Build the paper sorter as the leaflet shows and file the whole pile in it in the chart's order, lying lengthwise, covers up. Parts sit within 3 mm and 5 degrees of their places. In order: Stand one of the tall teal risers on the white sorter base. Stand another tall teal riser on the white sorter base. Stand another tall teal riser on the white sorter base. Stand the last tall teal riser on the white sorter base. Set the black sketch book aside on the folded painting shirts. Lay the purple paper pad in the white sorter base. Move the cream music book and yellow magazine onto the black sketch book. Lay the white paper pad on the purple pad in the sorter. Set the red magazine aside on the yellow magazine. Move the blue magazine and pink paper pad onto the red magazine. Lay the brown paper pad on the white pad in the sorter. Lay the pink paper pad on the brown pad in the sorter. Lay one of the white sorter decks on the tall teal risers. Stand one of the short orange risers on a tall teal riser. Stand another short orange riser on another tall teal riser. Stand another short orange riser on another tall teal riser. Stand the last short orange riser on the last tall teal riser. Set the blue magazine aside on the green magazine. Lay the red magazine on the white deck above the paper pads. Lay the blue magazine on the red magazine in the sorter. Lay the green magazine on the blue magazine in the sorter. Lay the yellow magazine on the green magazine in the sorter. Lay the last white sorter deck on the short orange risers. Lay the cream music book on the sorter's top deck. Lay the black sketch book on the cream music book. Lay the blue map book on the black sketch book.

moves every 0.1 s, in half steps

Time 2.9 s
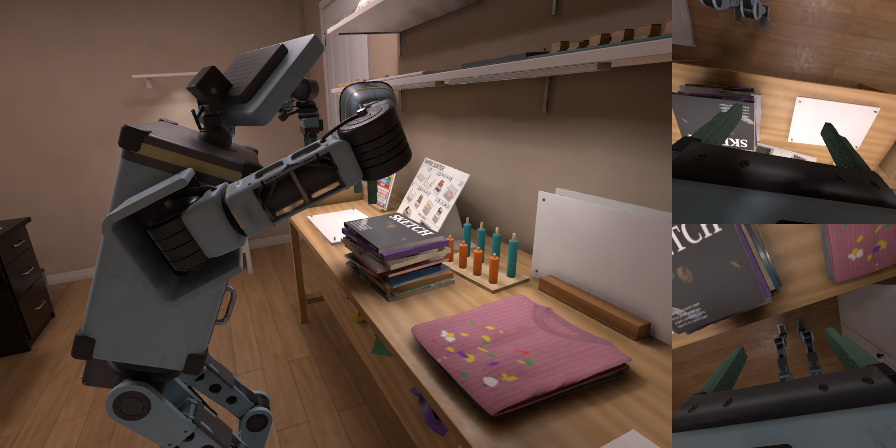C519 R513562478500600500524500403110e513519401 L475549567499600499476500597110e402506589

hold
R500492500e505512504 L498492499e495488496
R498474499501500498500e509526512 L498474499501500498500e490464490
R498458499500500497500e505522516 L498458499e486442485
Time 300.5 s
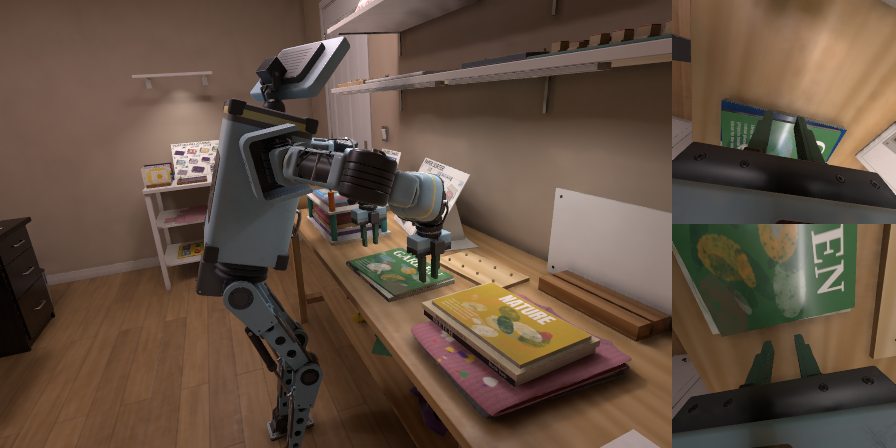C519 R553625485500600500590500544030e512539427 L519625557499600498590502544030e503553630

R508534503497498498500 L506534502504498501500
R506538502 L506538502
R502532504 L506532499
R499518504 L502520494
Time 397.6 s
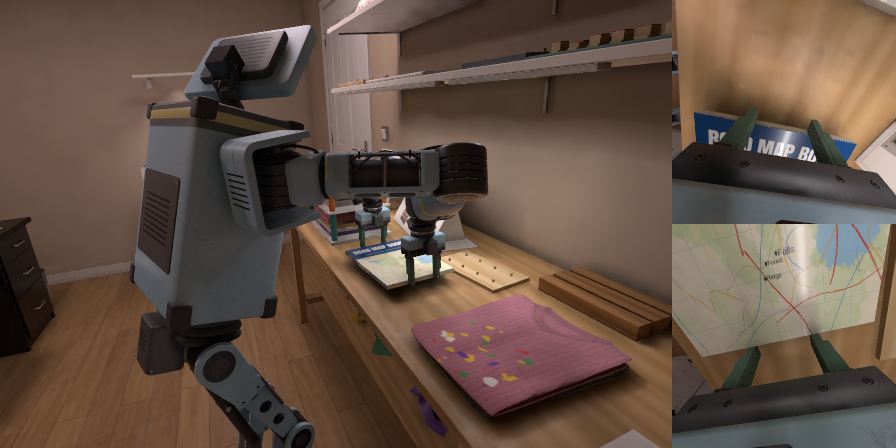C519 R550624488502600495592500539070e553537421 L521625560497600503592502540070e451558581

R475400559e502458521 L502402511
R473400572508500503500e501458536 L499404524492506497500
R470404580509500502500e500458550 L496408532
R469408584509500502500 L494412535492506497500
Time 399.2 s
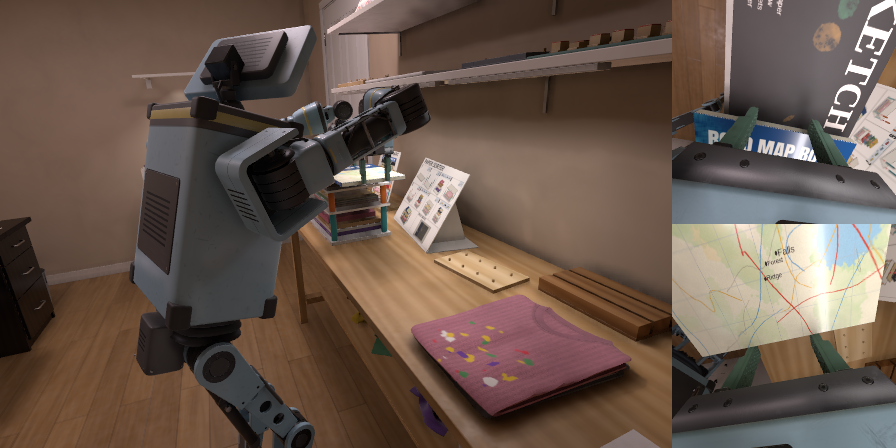C519 R524568550501600493595502531070e536511477 L500569624498600503595501533070e429529601

R459498602 L486500552493506500500
R466500582 L494502531
R473500560 L500502510
R482496541513500500500 L507498490
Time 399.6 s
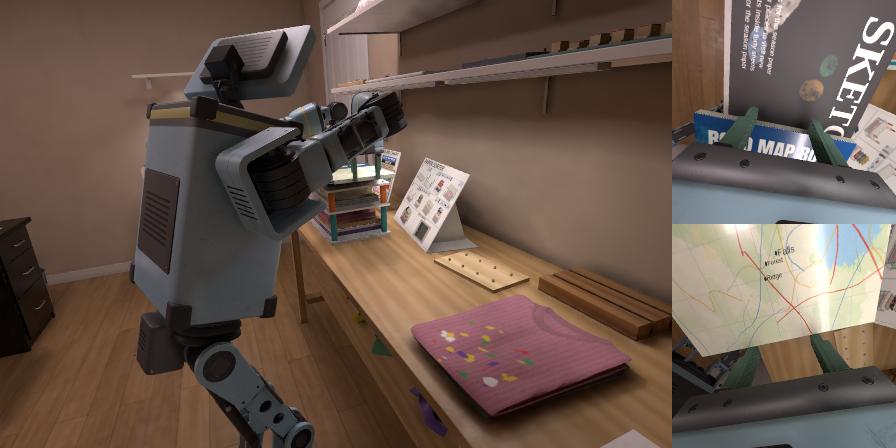C519 R519569564501600493595502531070e526514490 L495570638498600503595501532070e429528601

hold
hold
R490494520510500500500
hold
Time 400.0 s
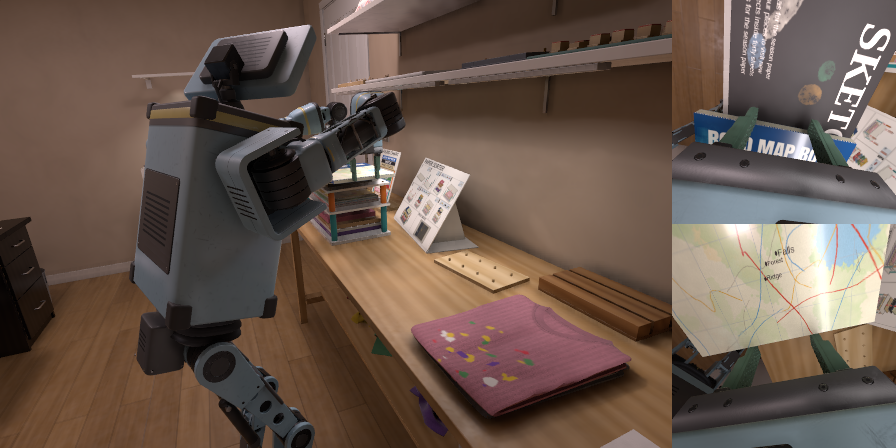C519 R519569564501600494595501531070e526514491 L495570638498600504595501532070e429528601

hold
B503504500
B507510501
B512517502
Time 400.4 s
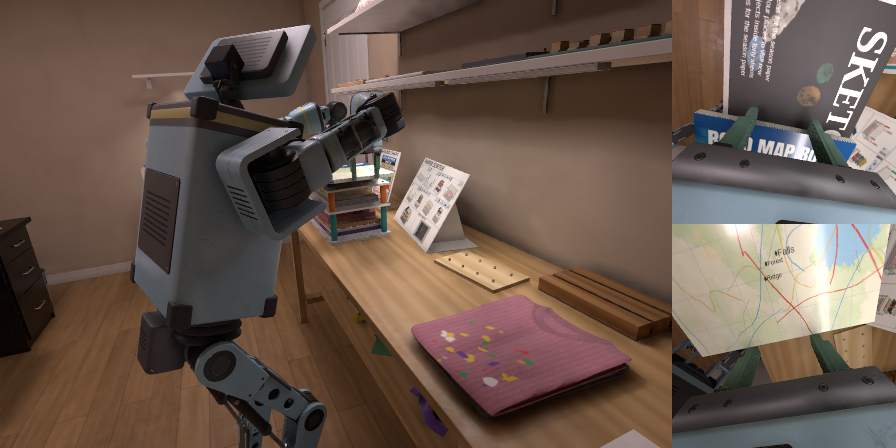C519 R518569566501600494595501531070e526514493 L494570640498600504595501532070e429528603

R487496528 B516523503
B519527503
B521531503
B523533503
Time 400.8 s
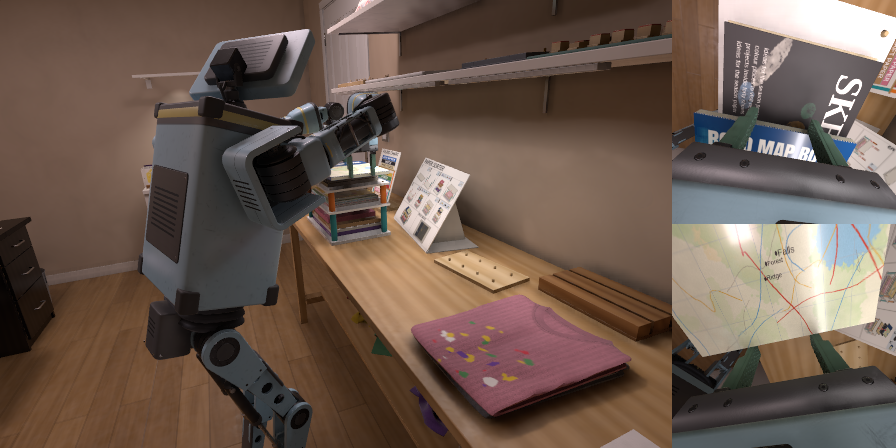C519 R516569581501600494595501532070e524515508 L491570655498600504594501533070e426528617

B524534504
B523532504
B521530503
B518526503
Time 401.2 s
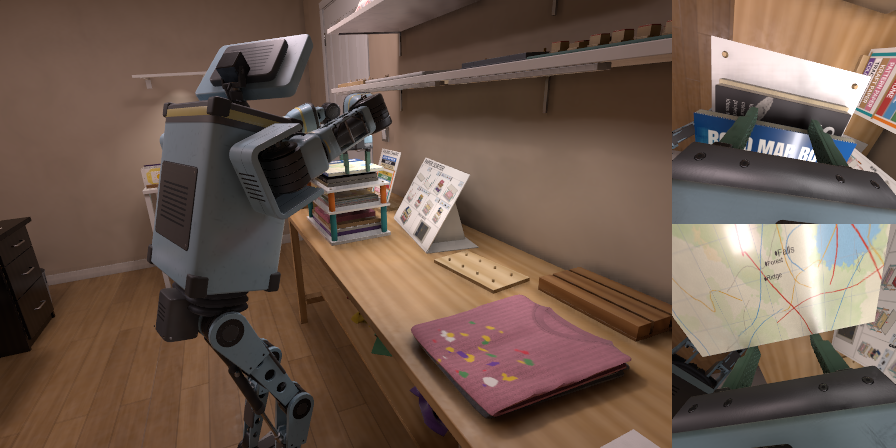C519 R513570600501600493595501533070e522515527 L488571674498600504594501534070e423528635

B514521503
B510515502
B506508501
hold
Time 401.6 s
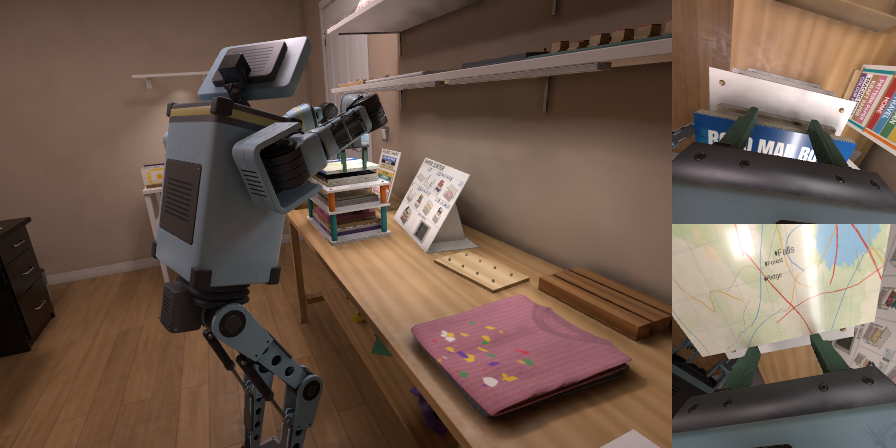C519 R511570610501600493594501533070e521515536 L485571683498600504594501534070e421528643

hold
hold
hold
hold
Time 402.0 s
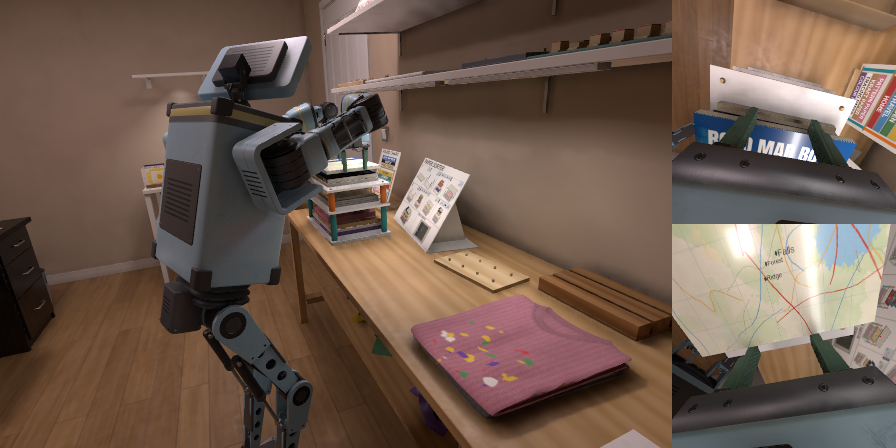C519 R511569609501600494594501533070e521514536 L486570682498600504594501534070e421528643

hold
hold
hold
R486502515511500498500 L514504465491506498500
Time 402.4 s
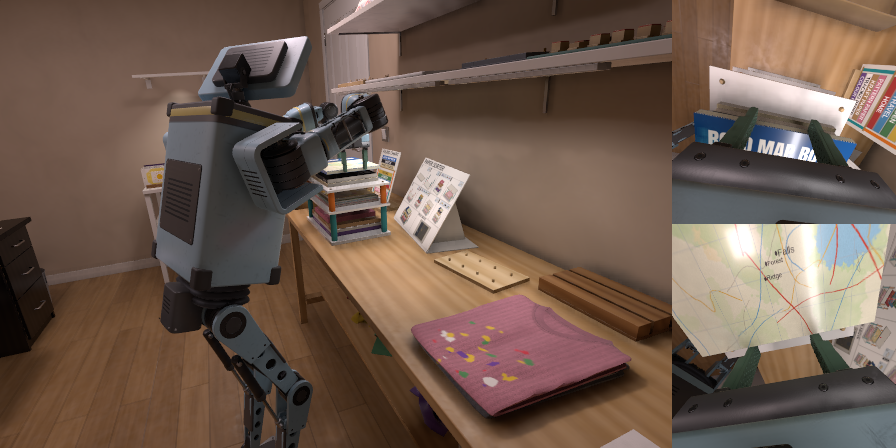C519 R511569609501600493594501533070e521515536 L486570682498600504594501534070e421528643

R483512512512500497500 L513514462492506497500
R485518514 L512518464492506497500
R488516516 L514514468
R492510514 L511510476
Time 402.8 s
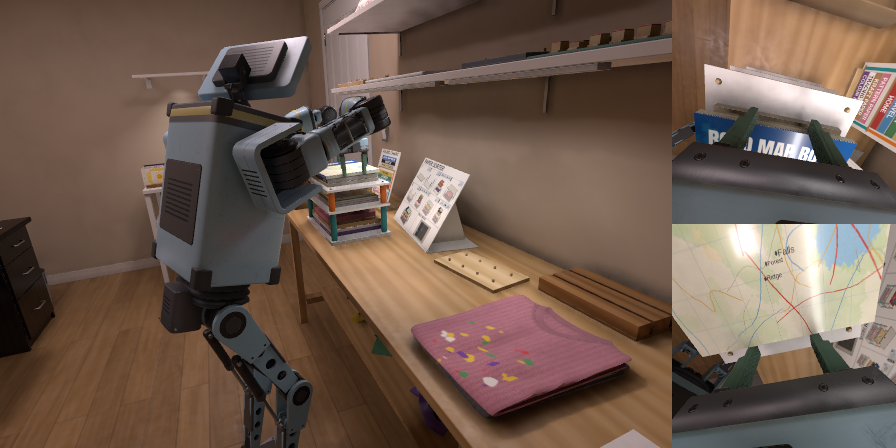C519 R511574608503600495595499533070e523516534 L485574681499600504594499534070e418531645

R494502511 L508504483
hold
hold
R500500503 L502500494
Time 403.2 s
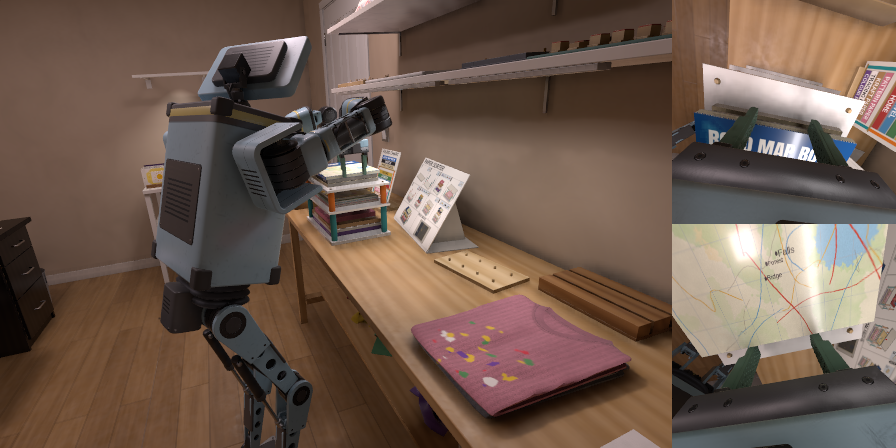C519 R510574608502600497594499533070e524516534 L485575681499600503594500534070e419531645

R502498494 L498496503
R506496485 L496494512
R509490474 L491492518
R509488462 L488492519
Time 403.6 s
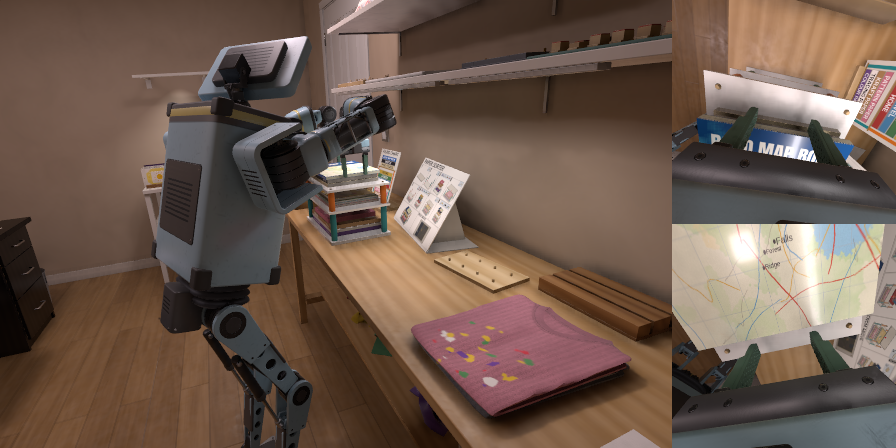C519 R512573605502600499594498533070e527515530 L484574683500600501595500532070e420531644

R504486448 L485492516
R491486438e529474449 L474492508
R473488432 L460492500
R457490428 L443490492
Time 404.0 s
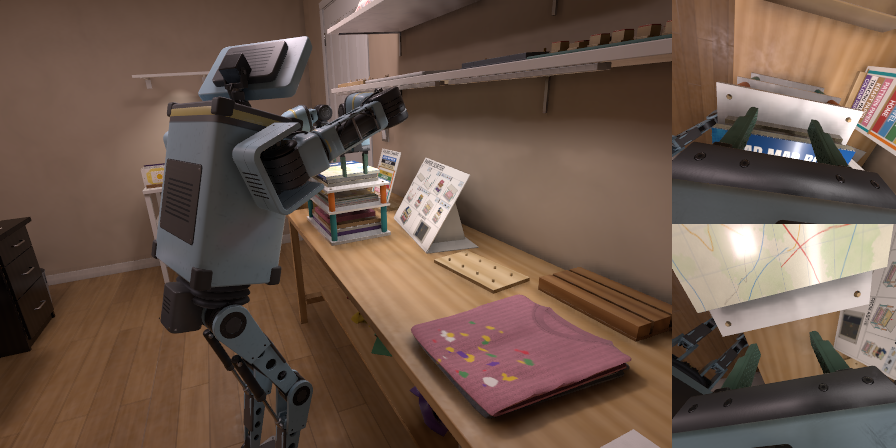C519 R510570592502600500594498533070e533510519 L479572685500600501595500532070e414530647

R451490423 L432488487
R450488420e514476455 L426486482
R449490421 L422486477e408498519
R453492430497500500500 L428486479
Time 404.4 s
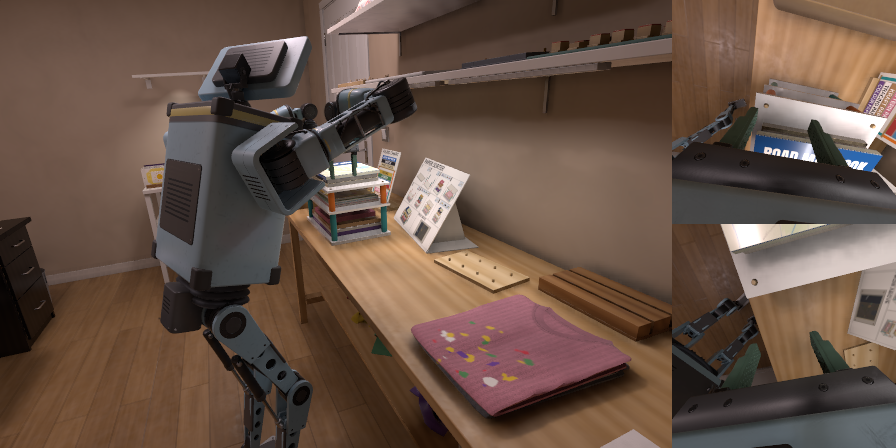C519 R499568575502600500594498533070e537506509 L463569681500600501595500531070e395531652

R460492440 L440488483
R472494457 L460494487
R482496471 L472496491
R491498486
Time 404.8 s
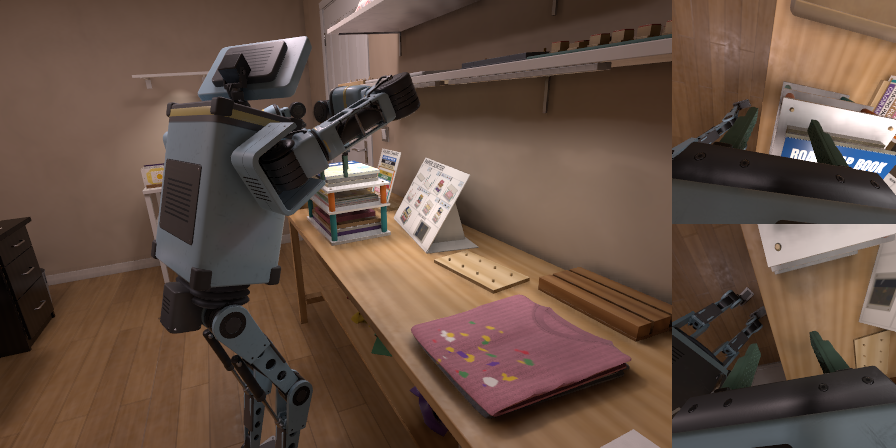C519 R492567564502600499594498533070e538504504 L453567678500600501595500531070e384532653

L496498499500500500500
R500500500
hold
L497500500
L485498504
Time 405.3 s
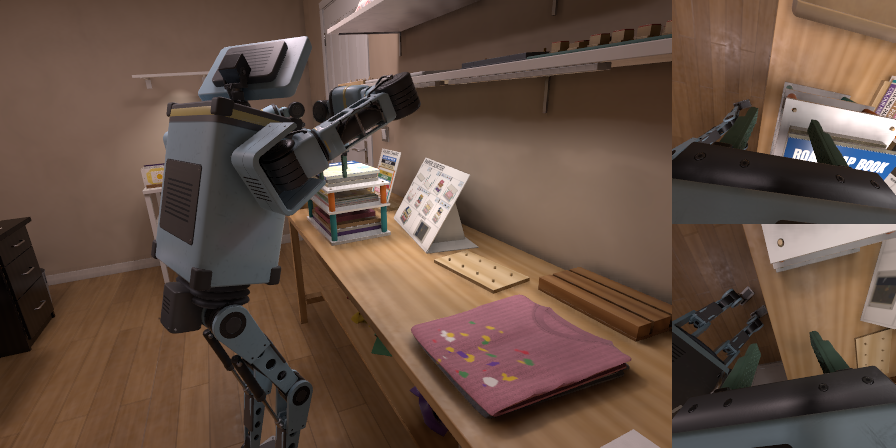C519 R491567564502600499594498533070e538504504 L452567678500600501595500531070e383532653

L470498507
L451496508
L436496512
L424494515
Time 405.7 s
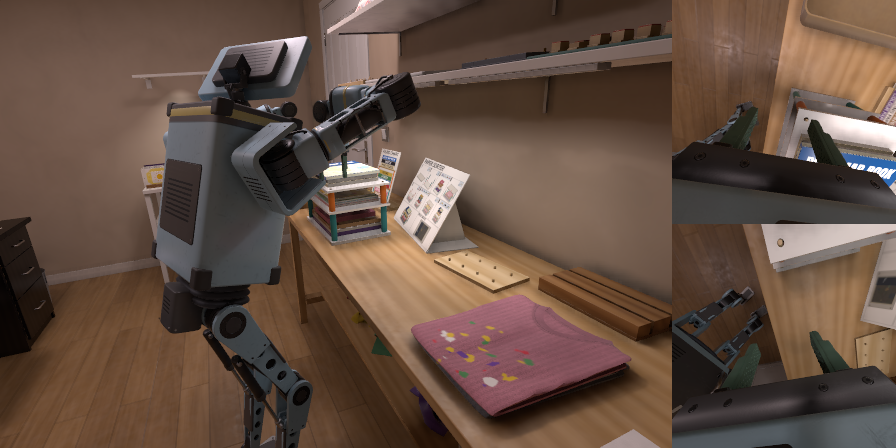C519 R491567564502600499594499533070e538504504 L442566680500600501595500531070e374532653

L418494516
L424494515
L436496512
L454496508
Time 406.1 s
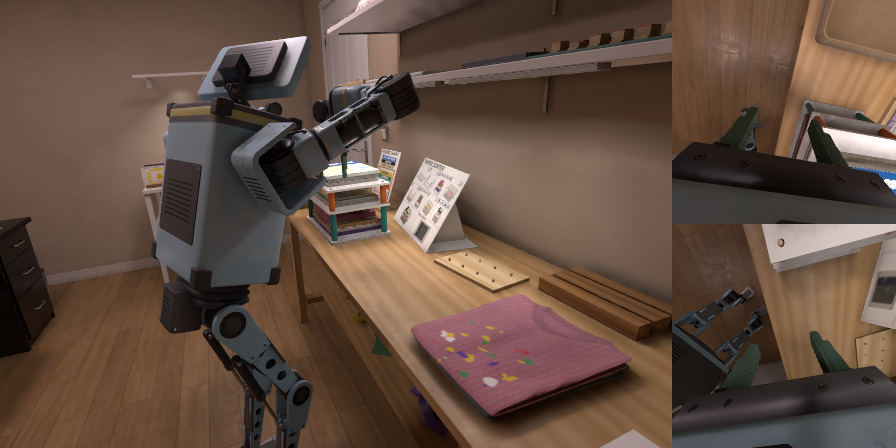C519 R491567564502600499594499533070e538504504 L427565682500600501595500531070e361533651

L468496506
L485498504
hold
L500500500
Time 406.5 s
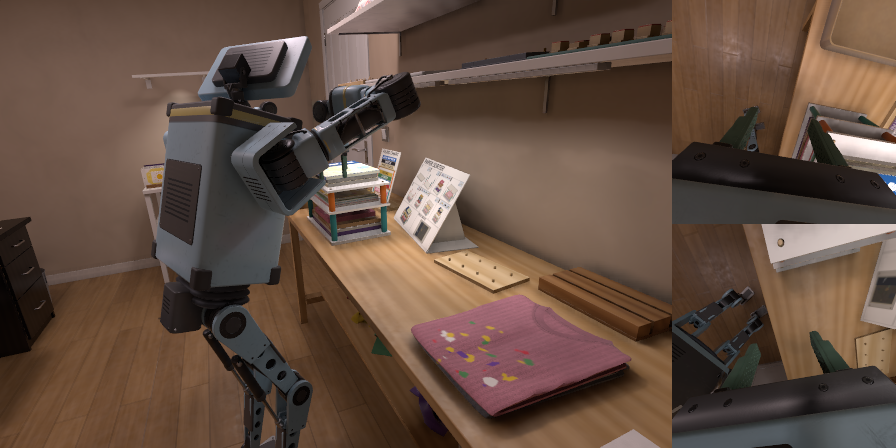C519 R491567564502600499594499533070e538504504 L422564683500600501595500531070e358533650

hold
hold
hold
hold
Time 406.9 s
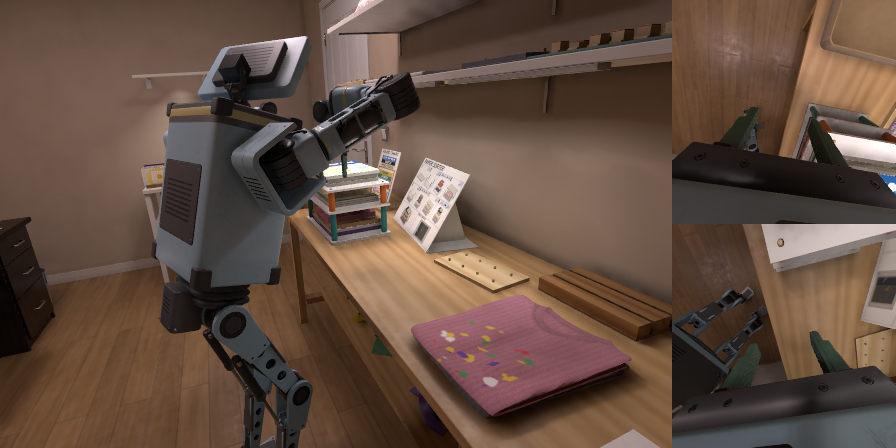C519 R491567564502600499594498533070e538504504 L422564683500600501595500531070e358533650

hold
hold
hold
hold
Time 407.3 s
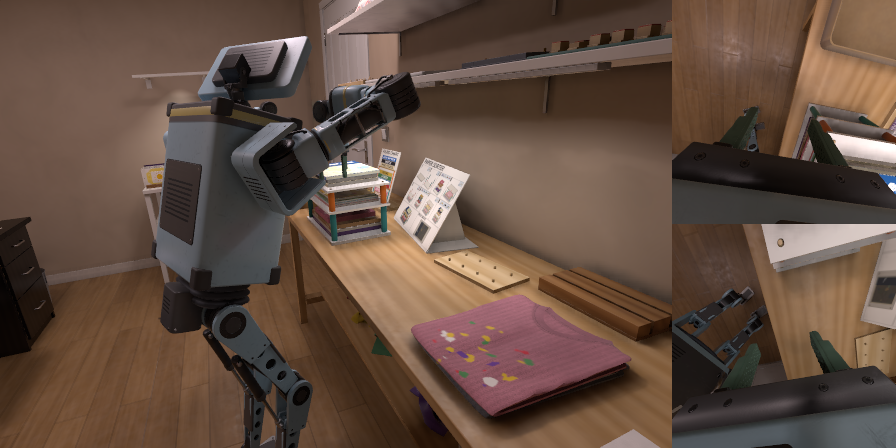C519 R491567564502600499594498533070e538504504 L422564683500600501595500531070e358533650

done
